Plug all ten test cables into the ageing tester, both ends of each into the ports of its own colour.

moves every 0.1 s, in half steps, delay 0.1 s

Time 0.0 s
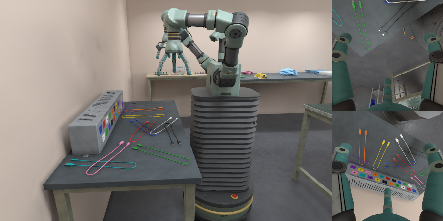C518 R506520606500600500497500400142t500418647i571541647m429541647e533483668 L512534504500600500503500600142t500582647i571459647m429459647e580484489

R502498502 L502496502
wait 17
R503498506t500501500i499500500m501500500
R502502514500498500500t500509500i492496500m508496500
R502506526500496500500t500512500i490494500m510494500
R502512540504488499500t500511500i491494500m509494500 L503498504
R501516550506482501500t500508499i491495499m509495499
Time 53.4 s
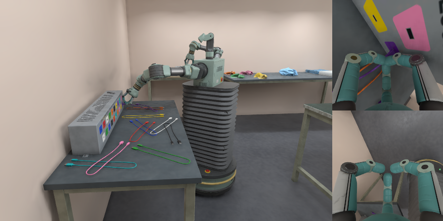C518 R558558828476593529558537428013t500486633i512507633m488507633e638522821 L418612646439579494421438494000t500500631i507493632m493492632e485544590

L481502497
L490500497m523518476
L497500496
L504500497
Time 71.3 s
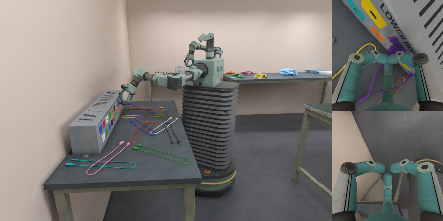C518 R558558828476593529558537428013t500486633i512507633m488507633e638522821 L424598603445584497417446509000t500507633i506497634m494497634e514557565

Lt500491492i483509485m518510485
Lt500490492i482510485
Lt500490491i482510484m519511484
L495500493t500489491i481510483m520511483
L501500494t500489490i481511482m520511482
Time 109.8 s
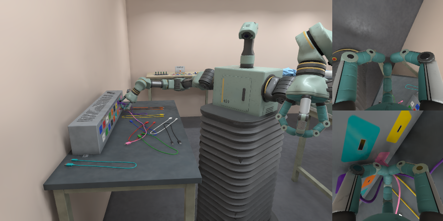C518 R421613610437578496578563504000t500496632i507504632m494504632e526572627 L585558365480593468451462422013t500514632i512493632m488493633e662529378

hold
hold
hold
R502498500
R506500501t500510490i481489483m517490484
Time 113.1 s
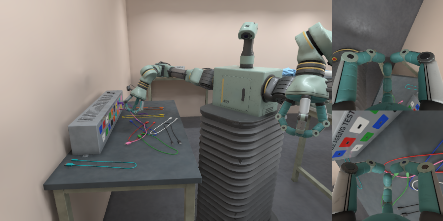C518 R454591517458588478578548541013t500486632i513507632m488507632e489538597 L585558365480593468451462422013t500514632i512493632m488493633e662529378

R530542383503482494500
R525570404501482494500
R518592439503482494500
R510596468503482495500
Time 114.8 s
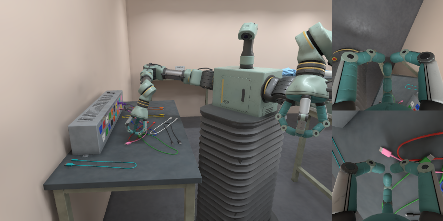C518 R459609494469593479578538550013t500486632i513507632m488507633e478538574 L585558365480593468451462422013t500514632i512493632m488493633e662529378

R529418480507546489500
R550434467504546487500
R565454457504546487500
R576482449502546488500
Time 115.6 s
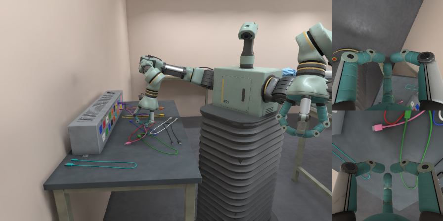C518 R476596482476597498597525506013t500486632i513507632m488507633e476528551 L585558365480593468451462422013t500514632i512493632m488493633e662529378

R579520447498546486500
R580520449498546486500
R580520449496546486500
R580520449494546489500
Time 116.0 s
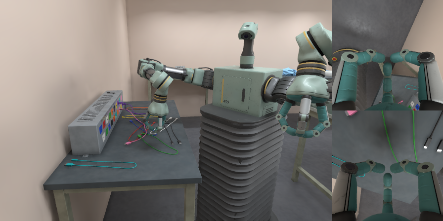C518 R490600473484599504596517479013t500486632i513507632m488507633e475532536 L585558365480593468451462422013t500514632i512493632m488493633e662529378

R578522449494546489500
R574524451494546489500
R568528454492546489500e509544446
R558532464492546489500
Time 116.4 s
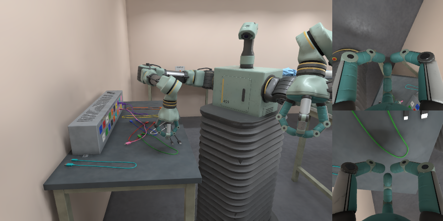C518 R505604462493600504586509450013t500486632i513507632m488507633e477541521 L585558365480593468451462422013t500514632i512493632m488493633e662529378

R547538471490544489500
R530542484493538491500
R517542492493528493500
R506530499
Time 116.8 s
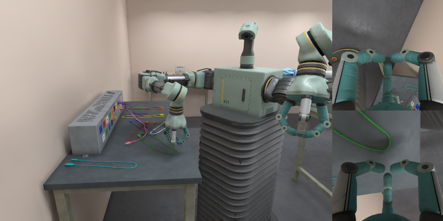C518 R513610457498600501573502432013t500486632i513507632m488507633e478547517 L585558365480593468451462422013t500514632i512493632m488493633e662529378

hold
hold
R500498502
hold
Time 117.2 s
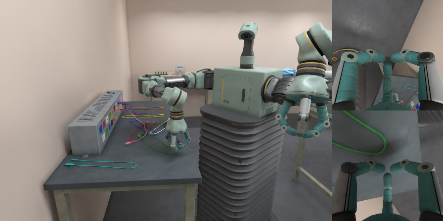C518 R513614457500600500568500427013t500486632i513507632m488507633e478552518 L585558365480593468451462422013t500514632i512493632m488493633e662529378

hold
hold
R501498504
R499498506
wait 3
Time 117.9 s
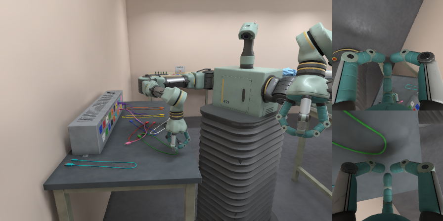C518 R513614457500600500568500427013t500486632i513507632m488507633e478552518 L585558365480593468451462422013t500514632i512493632m488493633e662529378

hold
R502506512t500497500i502502500m498501500
R501516522
R500528532m498501500
R499534535
R500536530
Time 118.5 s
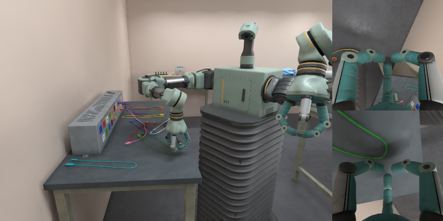C518 R513618461500600500569500427017t500483632i514509632m486508633e477555522 L585558365480593468451462422013t500514632i512493632m488493633e662529378

R499536522
R502530514
R501524508t500505500i497498500m504498500
R501514504i496497500
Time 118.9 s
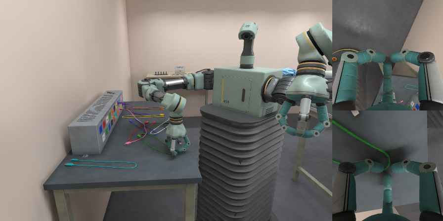C518 R513623464500600500568500427018t500483632i514509632m485508633e476558524 L585558365480593468451462422013t500514632i512493632m488493633e662529378

R501508504t500505500m504497500
Rt500504500i496497500m504497500
Rt500504500i496498500m504497500
R500502502t500504500i496498500m504498500
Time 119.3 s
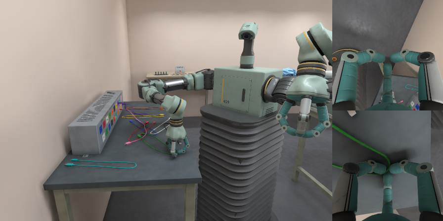C518 R513625464500600499569500427006t500489632i510506632m490505632e476559524 L585558365480593468451462422013t500514632i512493632m488493633e662529378

Rt500504500i496498500m504498500
Rt500504500i496498500m504498500
Rt500505500m501500500
Rt500501499i498499499m502499499
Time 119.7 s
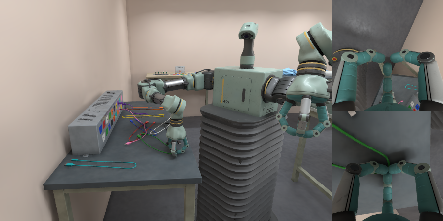C518 R513625464500600499569499427002t500492633i509505633m492504633e476559524 L585558365480593468451462422013t500514632i512493632m488493633e662529378

Rt500508494i489494491m512494491
Rt500515487i480488481m520488481
Rt500520483i475486474m525486474
R501500504
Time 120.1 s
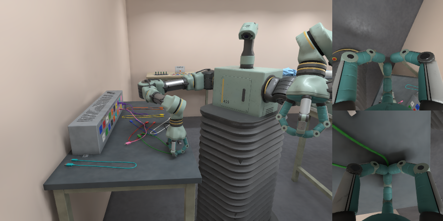C518 R513625464500600499569500427000t500493632i508504633m492504633e476559524 L585558365480593468451462422013t500514632i512493632m488493633e662529378

R501496504
hold
R501494504
R501492504
hold
R500490502
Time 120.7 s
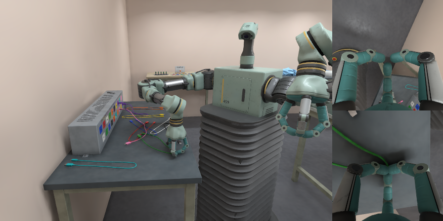C518 R513625464500600500569500427000t500494632i507504633m493505633e476559524 L585558365480593468451462422013t500514632i512493632m488493633e662529378

R500490502
R500488502
R500484502
R499472504
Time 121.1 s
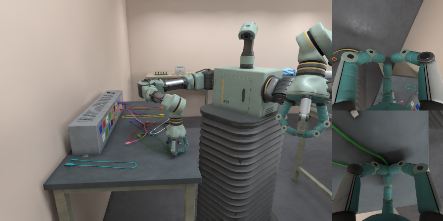C518 R513623464500600500568500427000t500494633i507504633m493505633e476558524 L585558365480593468451462422013t500514632i512493632m488493633e662529378

R495456509
R490434516
R487416520
R481402525
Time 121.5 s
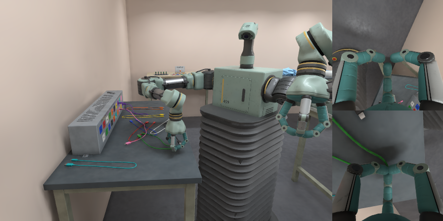C518 R512615465500600500568500427000t500494633i507504633m493505633e475551526 L585558365480593468451462422013t500514632i512493632m488493633e662529378

R480398529
R474398534
R473398536
R469400539
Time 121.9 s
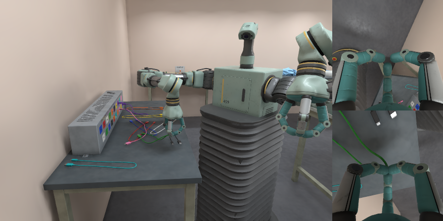C518 R508598470500600499568500427000t500494633i507504633m493505633e475540533 L585558365480593468451462422013t500514632i512493632m488493633e662529378

R469402541
R467402541
R466404543
R466404543
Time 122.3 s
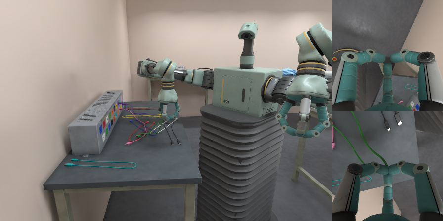C518 R503582476500600499568499427000t500494633i507504633m493505633e476529542 L585558365480593468451462422013t500514632i512493632m488493633e662529378

R466404543
R466404545
R466404545
R466406545
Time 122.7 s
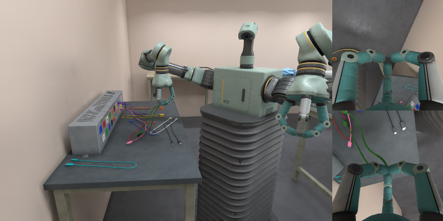C518 R497567483500600499569499427000t500494633i507504633m493505633e478522549 L585558365480593468451462422013t500514632i512493632m488493633e662529378

R466404543
R466404543
R466406543
R468410543
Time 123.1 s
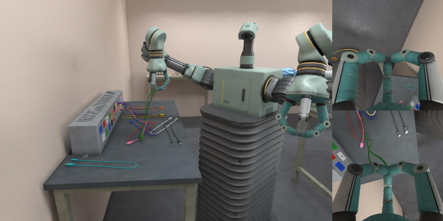C518 R490549491500600499569499427000t500494633i507504633m493505633e483510559 L585558365480593468451462422013t500514632i512493632m488493633e662529378

R471416538
R476430532
R481448525
R490468516
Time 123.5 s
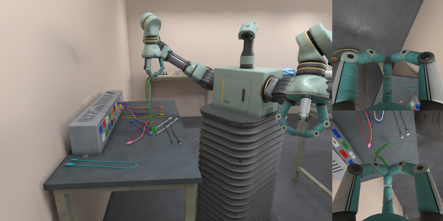C518 R486537496500600499569499427000t500494633i507504633m493505633e487504562 L585558365480593468451462422013t500514632i512493632m488493633e662529378

hold
R501494504
hold
hold
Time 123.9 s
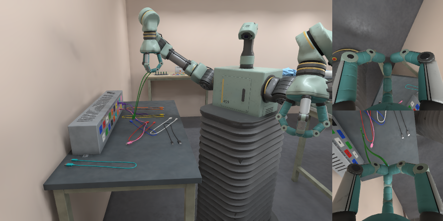C518 R484533498500600500569500427000t500494633i507504633m493505633e489501563 L585558365480593468451462422013t500514632i512493632m488493633e662529378

hold
hold
hold
hold
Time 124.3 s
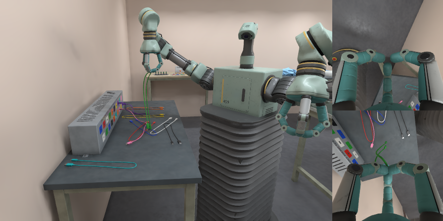C518 R484533498500600500569500427000t500494633i507504633m493505632e489501563 L585558365480593468451462422013t500514632i512493632m488493633e662529378

hold
hold
hold
hold
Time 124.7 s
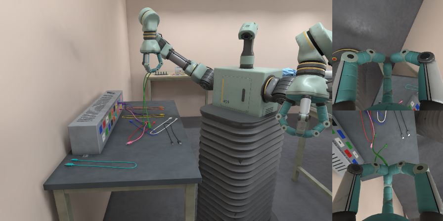C518 R484533498500600500569500427000t500494633i507504633m493505632e489501563 L585558365480593468451462422013t500514632i512493632m488493633e662529378

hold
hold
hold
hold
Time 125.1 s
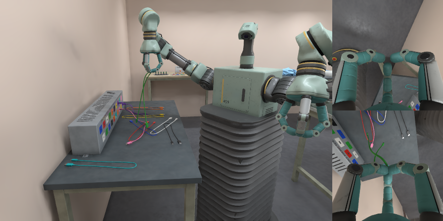C518 R484533498500600500569500427000t500494633i507504633m493505632e489501563 L585558365480593468451462422013t500514632i512493632m488493633e662529378

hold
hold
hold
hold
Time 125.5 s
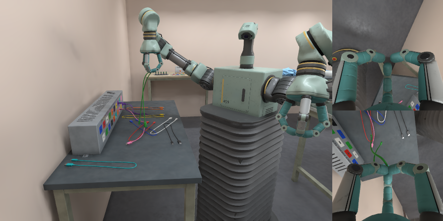C518 R484533498500600500569500427000t500494633i507504633m493505632e489501563 L585558365480593468451462422013t500514632i512493632m488493633e662529378

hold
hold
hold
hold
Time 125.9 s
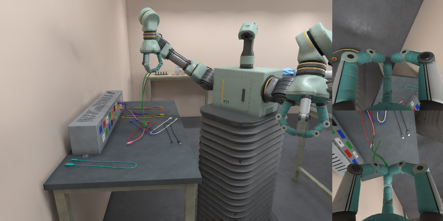C518 R484533498500600500569500427000t500494633i507504633m493505632e489501563 L585558365480593468451462422013t500514632i512493632m488493633e662529378

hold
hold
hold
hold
